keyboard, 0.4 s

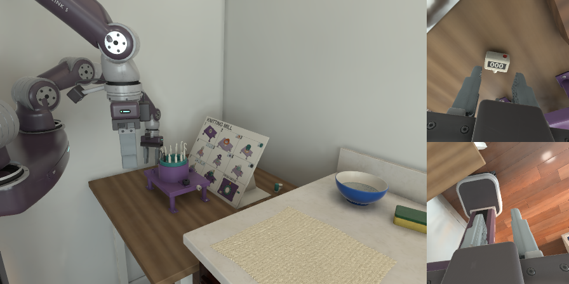R -169 221 550, 0 100 0, 27 0 -96, 36. L -288 529 1274, -3 98 -17, 98 0 -19, 44. Base. Camera 599, 0 32 95, 100 -1 0

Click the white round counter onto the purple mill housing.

L> a2 f3 w1
